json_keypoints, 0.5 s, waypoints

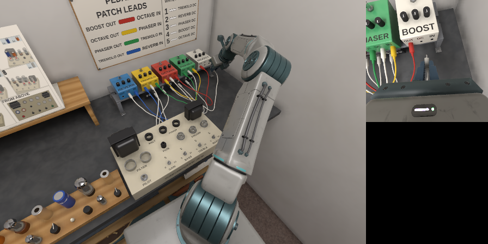R 647 -462 108, 53 -1 -85, -4 -100 -1, 10. Base. Head -30 50. Camera -10 111 666, 56 -32 -76, -50 -87 0
{"arm": {"points": [583.2, -459.9, 209.6, 648.0, -446.6, 108.4, 646.7, -476.8, 108.1]}, "base": [0.0, 0.0, 0.000], "head": [-0.522, 0.866]}

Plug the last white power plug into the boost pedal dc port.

{"arm": {"points": [616.2, -460.5, 205.1, 679.4, -444.9, 103.8, 680.7, -465.3, 103.5]}}
